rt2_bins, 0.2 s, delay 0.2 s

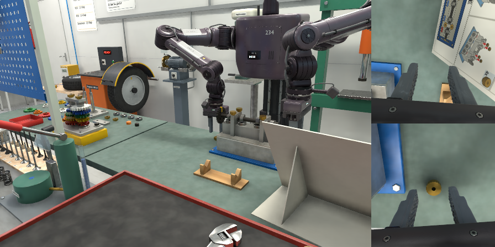R 298 -139 909, 0 0 -100, 9 -100 0, 42. L 522 278 1039, 0 0 -100, 100 -1 0, 42. Base. Camera 1321 496 1360, -74 -59 -32, -61 79 -5

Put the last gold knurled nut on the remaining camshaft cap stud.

0 128 128 118 128 128 128 158 128 128 128 128 128 128 159 128 128 128
